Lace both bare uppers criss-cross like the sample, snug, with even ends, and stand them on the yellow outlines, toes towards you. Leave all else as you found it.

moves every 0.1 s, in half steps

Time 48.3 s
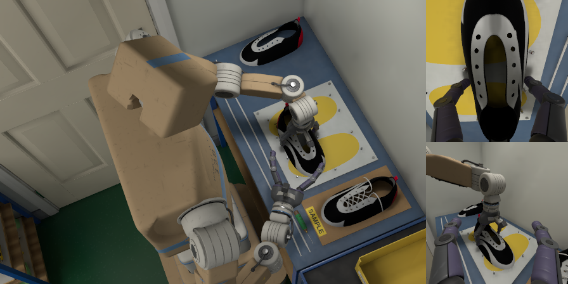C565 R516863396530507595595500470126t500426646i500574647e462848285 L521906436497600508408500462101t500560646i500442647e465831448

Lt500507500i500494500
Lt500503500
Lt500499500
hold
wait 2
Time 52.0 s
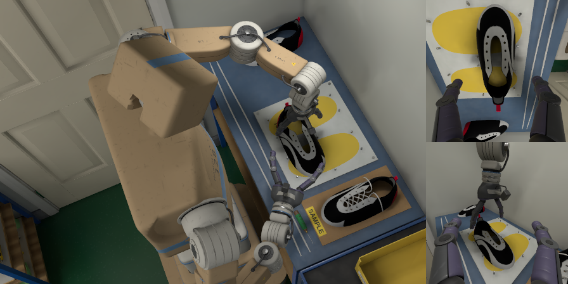C565 R516863396530507595595500470126t500426646i500574647e462848285 L521882436497600508408501462126t500574646i500427647e482796457

hold
hold
Rt500507500i500493500 L487502518495532490500t500493500i500507500
Rt500512500i500488500 L474508535488566481500t500488500i500511500e460506619
Rt500511500i500489500 L461514551483588473500t500489499i500510499e437504649
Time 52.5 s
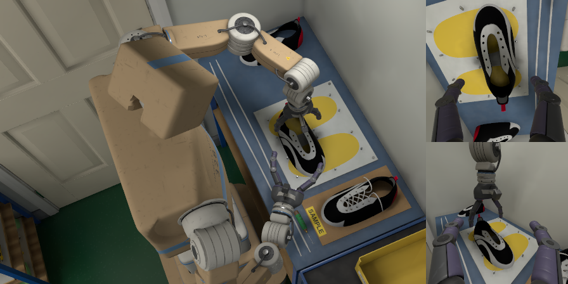C565 R517863395530507595596500470118t500432646i500567647e462848285 L519883439505600505402506483118t500568647i500433648e479797469

Rt500509499i500490499 L455516555483596471500t500491499i500509499
Rt500507500i500489500 L452518552487596471500t500493499i500510499
Rt500506500i500489500 L450518551493594473500t500494500i500511500
Rt500506500i500488500 L445518551498590476500t500494500i500512500
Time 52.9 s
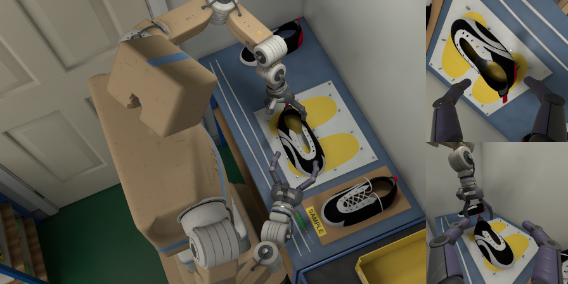C565 R516863396530507595596500470094t500443646i500554647e462848285 L511887449522597487415525546095t500557646i500445647e462798495

Rt500506500i500489498 L438518556504592479500t500494500i500512498
Rt500507500i500489493 L427520558509594485500t500493500i500512494e428486552
Rt500508500i500488487 L421520560516596493500t500492500i500513488
Rt500508498i500488486 L418516558522596499500t500492499i500512486
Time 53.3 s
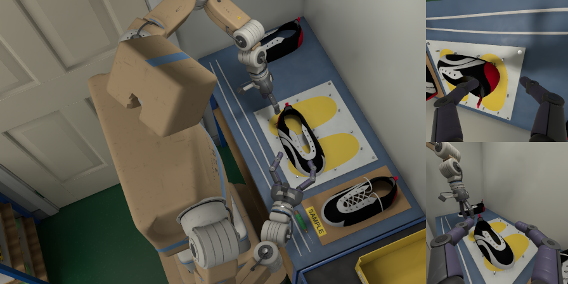C565 R516863396530507595596500470071t500451646i500538640e462848285 L497892461520595478464528589071t500549646i500462641e447796507

Rt500508495i500489490 L412514559526596504500t500492496i500511490
Rt500508492i500489496 L411512558529594511500t500492492i500510495
Rt500509489i500490499 L412512556533590515500t500491489i500510498e513474498
Rt500511489i500495500 L413514557538590518500t500489488i500512499e528482489
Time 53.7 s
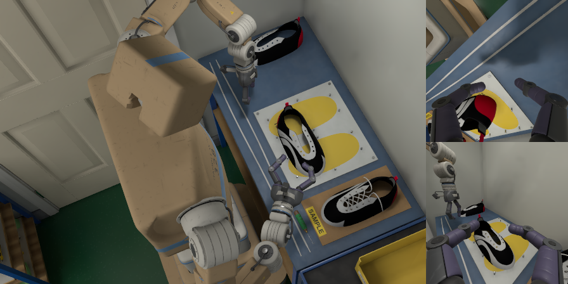C565 R516863396530507595595500470049t500461640i500527631e462848285 L481895472505599486519513597050t500539640i500473631e444792509

Rt500509492i500495500 L415514558542592523500t500490492i500505500e530500486
Rt500507496 L413518562544592532500t500492496i500505500e535526477
Rt500506499 L414524564545592537500t500494499i500503500
Rt500505500 L427522554540578534500t500495500
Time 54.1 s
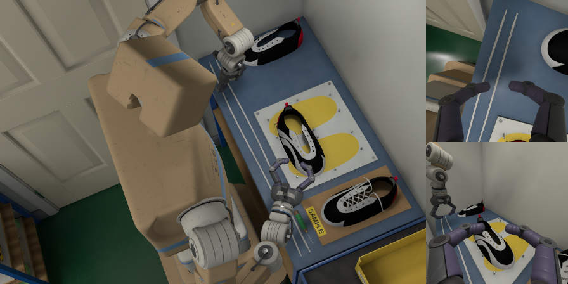C565 R516863396530507595595500470031t500473630i500521631e462848285 L461900488487597522579497561028t500527630i500482631e450795505

Rt500507500 L451514538529556525500t500491500
Rt500505499i500496498 L474506519518530513500t500494500
Rt500503500i500500499 Lt500496500
Rt500501499i500495498 Lt500501500i500501500
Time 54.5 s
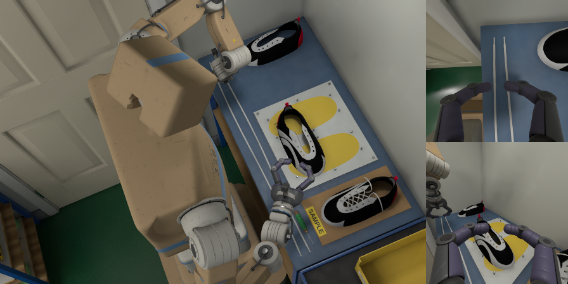C565 R516863396530507595595500470023t500479630i500519630e462848285 L454902494484591539593500538019t500519630i500483630e455799501

Rt500501500i500502501 L501498498500500500500t500499498i500504498
Rt500500501 Lt500498500i500500501
Rt500500501 Lt500497499i500503499
Lt500498501i500498501
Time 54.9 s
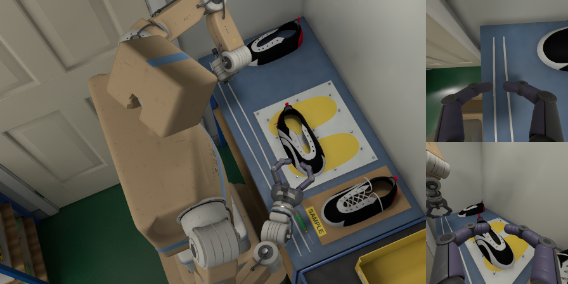C565 R516863396530507595595500470024t500480631i500520631e462848285 L454902494484591539593500538015t500517629i500486630e455799500

hold
hold
L499498497
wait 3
L493522493500502500500
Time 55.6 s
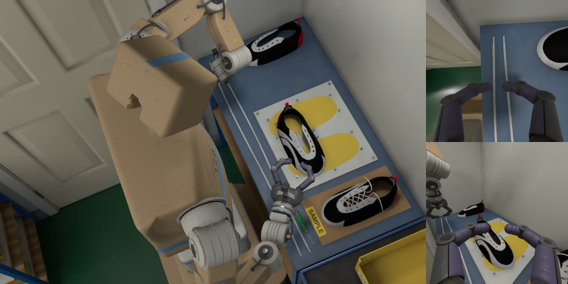C565 R516863396530507595595500470024t500480631i500520631e462848285 L454902494484591539593500538016t500517630i500484631e455799500

L489546491500504500500
L489552491500504500500e495546485
L493544493501502498500e486542492
L495530497501502498500e484534495
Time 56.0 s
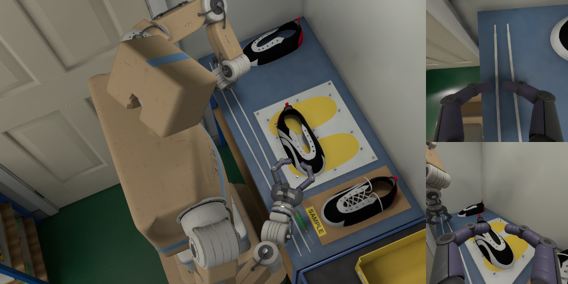C565 R516863396530507595595500470024t500480631i500520631e462848285 L453913493485591540593500536016t500517630i500484631e454807498

L497520498e487524499
L498508499e493510500
Le497502501
hold
hold
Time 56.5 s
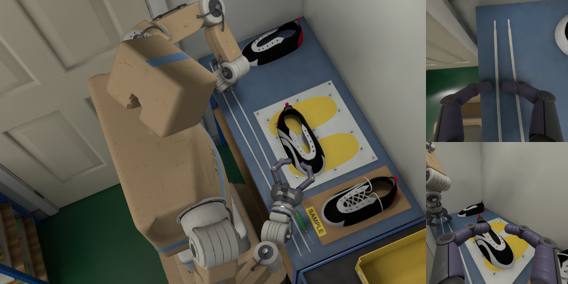C565 R516863396530507595595500470024t500480631i500520631e462848285 L452915493485591540594500535016t500517630i500484631e452810498

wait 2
L498500499
hold
L498500499
L498500499
L498502499t500495500i500505500
hold
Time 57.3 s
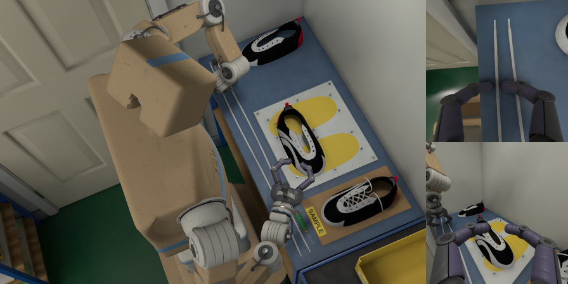C565 R516863396530507595595500470024t500480631i500520631e462848285 L453915493486591540594500535015t500516630i500484630e452811497

hold
L498500499t500497501i500504501
Li500504501
Lt500497500i500504500
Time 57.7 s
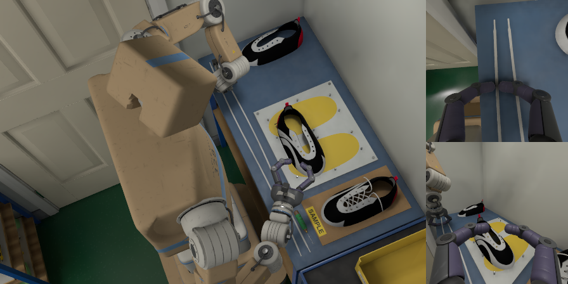C565 R516863396530507595595500470024t500480631i500520631e462848285 L453915493486591540594500535004t500510630i500490630e452811497

Lt500497500i500505500
Lt500497500i500505500
Lt500497501
Lt500501500i500500501
Lt500499499i500503498
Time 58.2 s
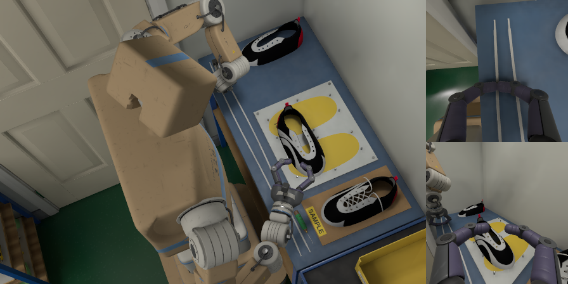C565 R516863396530507595595500470024t500480631i500520631e462848285 L453915493485591540594500535000t500507630i500494631e452811497

Lt500497498i500507496
Lt500495497i500508495
Li500508496
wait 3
L498502499
hold
L498500499
hold
hold
L497488501
L497474498
L506458490497498501500t500496498i500507496
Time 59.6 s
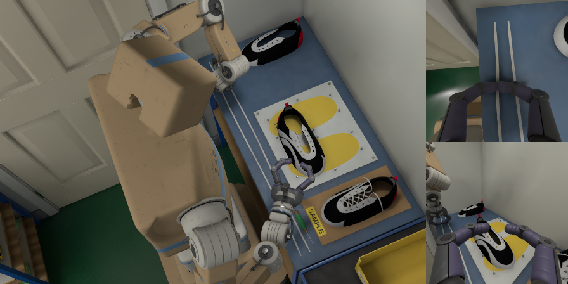C565 R516863396530507595595500470024t500480631i500520631e462848285 L452913493486591540594500535000t500508629i500495630e452809498

L519448476493494500500t500498499i500504498
L538434460475482499500
L554424446457472497500t500497498i500505497
L564422438450466493500i500506497
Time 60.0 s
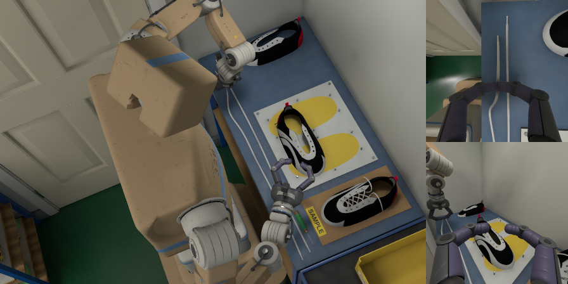C565 R516863396530507595595500470024t500480631i500520631e462848285 L459901485483596522589506545000t500508630i500495631e451799503

L566428435453466488500t500496498i500506496
L568434431459468482500i500507496
L567438429467472477500t500495497i500508495
L568442424473476472500
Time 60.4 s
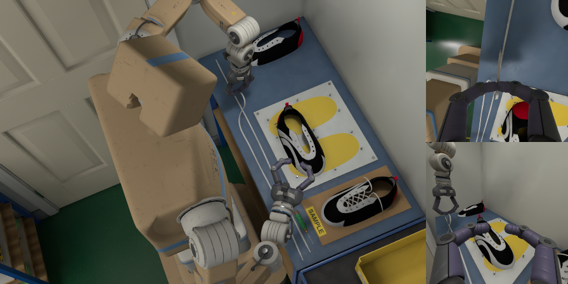C565 R516863396530507595595500470024t500480631i500520631e462848285 L473887470493599491578511561000t500508630i500495631e445792508

R498498499 L566448423476480467500e486490508
R498504508493500500500 L566452423479484461500e490492505
R496514521486500501500 L566454423482486456500e493504500
R493526538476500502500 L566456419485486451500
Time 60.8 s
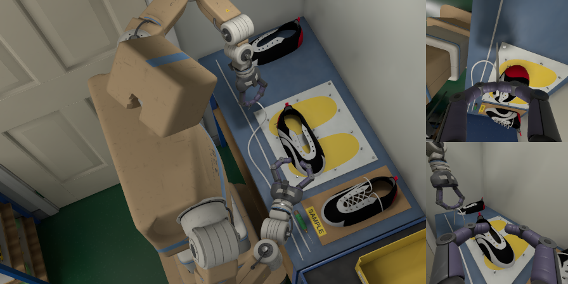C565 R516864397530510595596499470024t500480631i500520631e462849286 L486878455516596478573503568000t500508630i500495631e444791509

R493534550470502503500 L564460418485488448500
R491534553468502502500 L563462416481488446500
R492530547471502501500 L560464417477486446500
R495518527480500502500 L555466421472484450500
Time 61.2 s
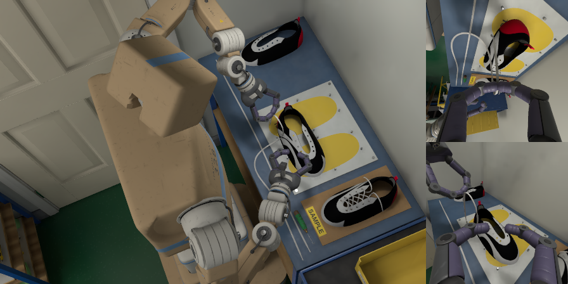C565 R515872408530531590595494470024t500480631i500520631e463852297 L502869436554578469563487576000t500508630i500495631e442800508

R495508511 L554470423465480450500
R497500501497500501500 L553476425458474451500e447630453
L552482431454468453500
L535488454463472465500
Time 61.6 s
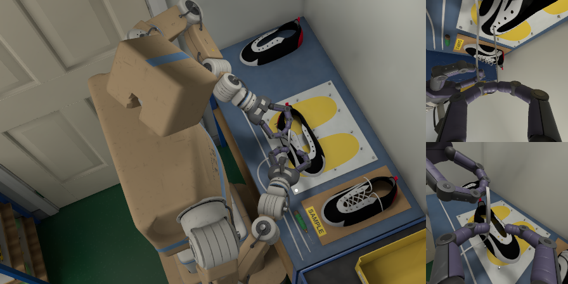C565 R515874410530535589595493470024t500480631i500520631e464853299 L514863420580547462546494589000t500508630i500495631e434824499

L519494472476482478500
L508498486487490487500
Li500507496
Lt500497498i500504497
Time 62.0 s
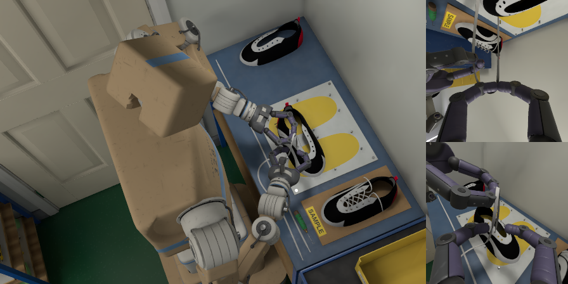C565 R515874410530535589595493470024t500480631i500520631e464853299 L517862417587534464538501593000t500508630i500495631e431833493

Lt500498499i500504498
hold
hold
hold
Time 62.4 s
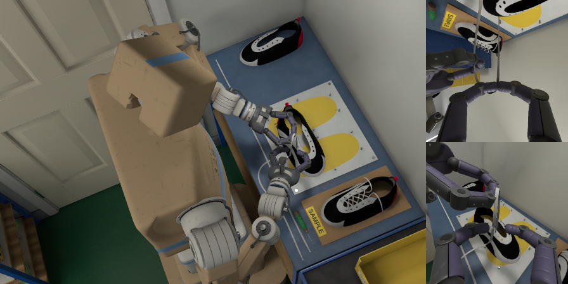C565 R515874410530535589595493470024t500480631i500520631e464853299 L517862416587534464538501593000t500508630i500495631e431833492

hold
R499498497
hold
hold
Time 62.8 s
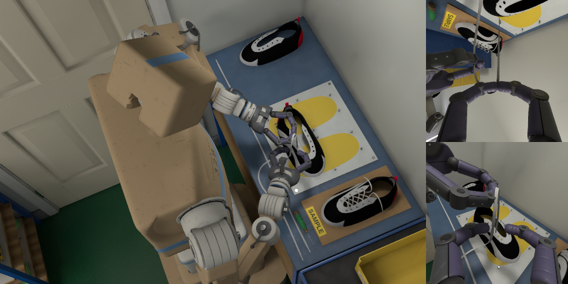C565 R515874410530535589595493470024t500480631i500520631e464853299 L517862416587534464538501593000t500508630i500495631e431833492

hold
hold
hold
hold
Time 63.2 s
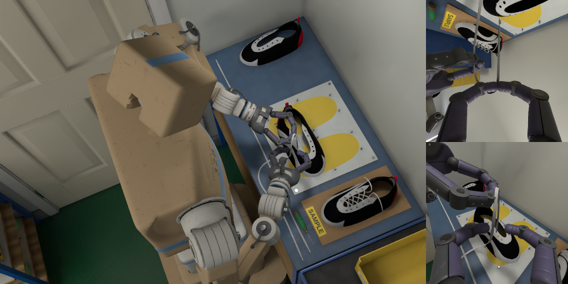C565 R515874410530535589595493470024t500480631i500520631e464853299 L517862416587534464538501593000t500508630i500495631e431833492

hold
hold
hold
hold
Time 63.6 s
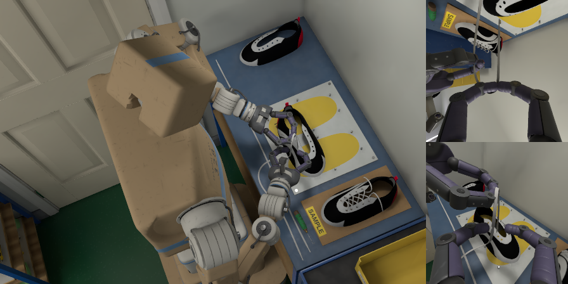C565 R515874410530535589595493470024t500480631i500520631e464853299 L517862416587534464538501593000t500508630i500495631e431833492

hold
hold
hold
hold
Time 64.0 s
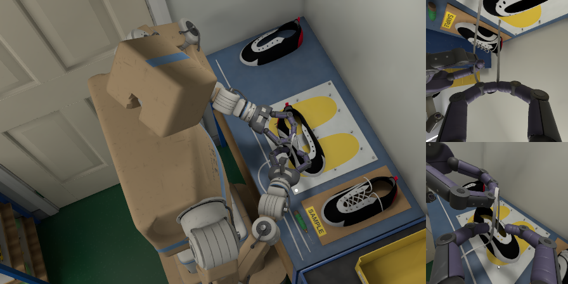C565 R515874410530535589595493470024t500480631i500520631e464853299 L517862416587534464538501593000t500508630i500495631e431833492

hold
hold
hold
hold
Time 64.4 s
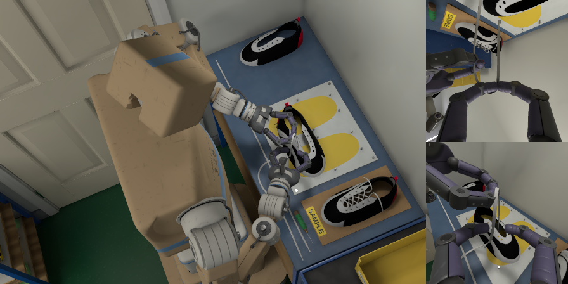C565 R515874410530535589595493470024t500480631i500520631e464853299 L517862416587534464538501593000t500508630i500495631e431833492

hold
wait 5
R505500515503498495500
R512500533508498491500
R514498542507498493500
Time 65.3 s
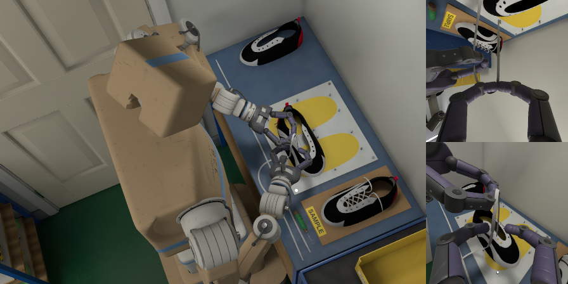C565 R516874412530533590595492471024t500480631i500520631e465853302 L517862416587534464538501593000t500508630i500495631e431833492

R512496538
R505496522
hold
hold
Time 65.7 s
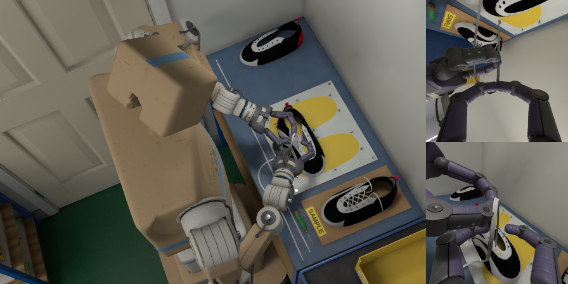C565 R518874418530530590595490471024t500480631i500520631e467854307 L517862417587534464538501593000t500508630i500495631e431833492

Rt500506500i500495500
R498498499
R500498500i500495500
Rt500503500i500495500
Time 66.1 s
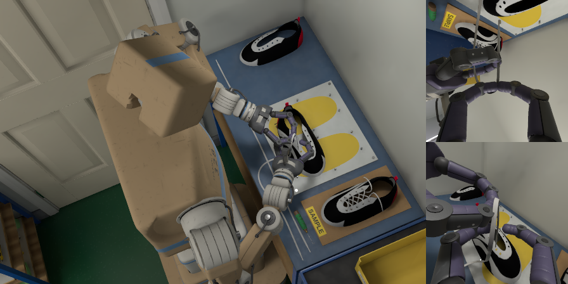C565 R518874418530530590595490471015t500485631i500516631e467854307 L517862416587534464538501593000t500508630i500495631e431833492

Ri500495500
Rt500503500i500495500
Rt500504500i500495500
Rt500504500i500495500
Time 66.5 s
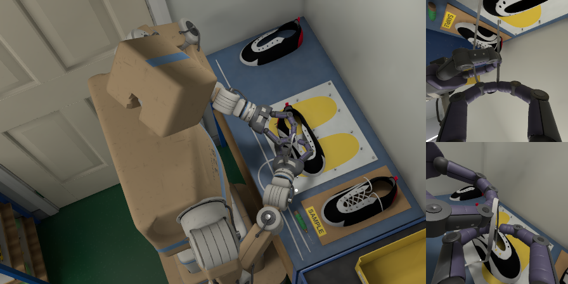C565 R518874418530530590595490471006t500488631i500510631e467854307 L517862417587534464538501593000t500508630i500495631e431833492

Rt500504499i500495500
Rt500504499i500495499
Rt500505499i500494499
hold
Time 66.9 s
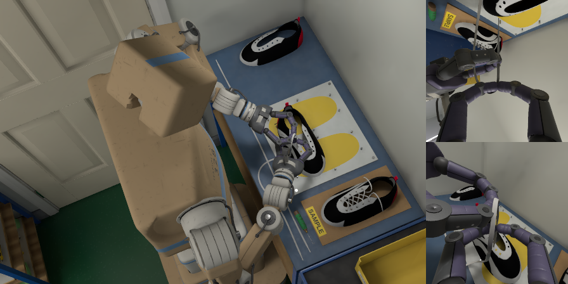C565 R518874418530530590595490471000t500492631i500506631e467854307 L517862417587534464538501593000t500508630i500495631e431833492

Rt500500499i500499499
Rt500503498i500495497
Rt500505496i500492495
Rt500507496i500490494
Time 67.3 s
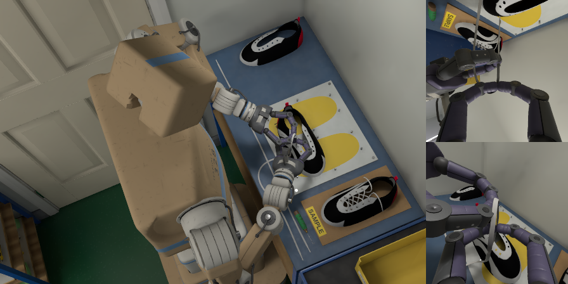C565 R518874418530530590595490471000t500492631i500506631e467854307 L517862417587534464538501593000t500508630i500495631e431833492

hold
hold
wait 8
Lt500499499i500502498
Lt500505499i500495499
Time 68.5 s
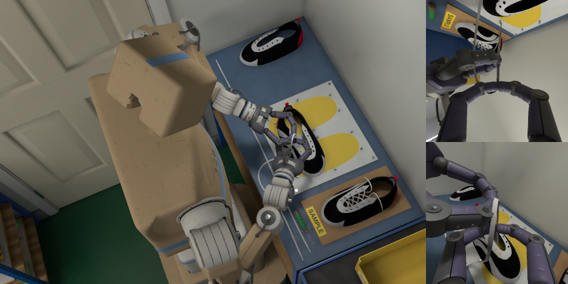C565 R518874418530530590595490471000t500493630i500505631e467854307 L517862417587534464538501593000t500508630i500495631e431833492

Lt500512501i500487500
Lt500513502i500485501
Lt500509501i500488501
Li500494500
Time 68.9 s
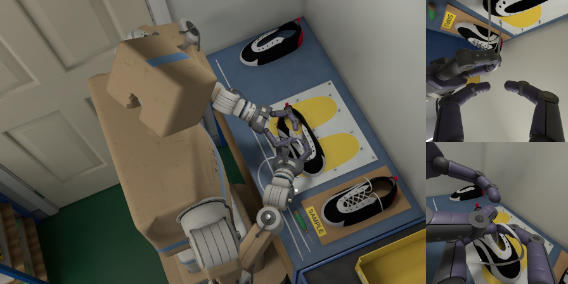C565 R518874418530530590595490471000t500493630i500505631e467854307 L517862417587534464538501593024t500521631i500480631e431833492

Lt500501499
hold
hold
hold
